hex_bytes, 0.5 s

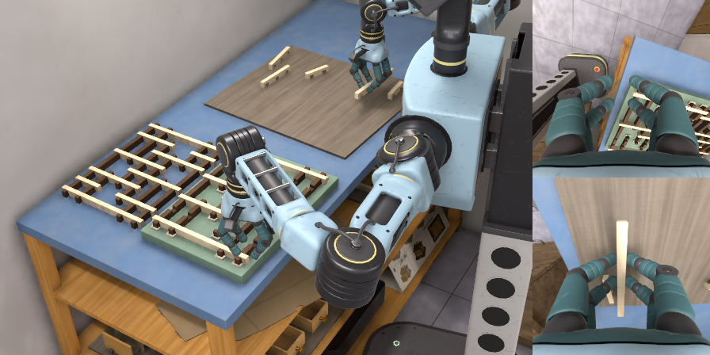R 217 1044 1784, 0 100 1, -77 -1 64, 6, tips 18 -11 131, 19 12 131, -19 11 131, -19 -11 130. L -87 966 1081, -1 100 1, -95 -1 31, 20, tips 19 18 131, 19 -18 131, -19 -18 131, -19 18 131. Base. Camera 1911, -3 60 80, 100 6 0

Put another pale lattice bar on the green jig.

DC47347D180980EC79FFF800800800800800800800800800800800800800800800800800800D31800800800800800800800800800800800800800800800
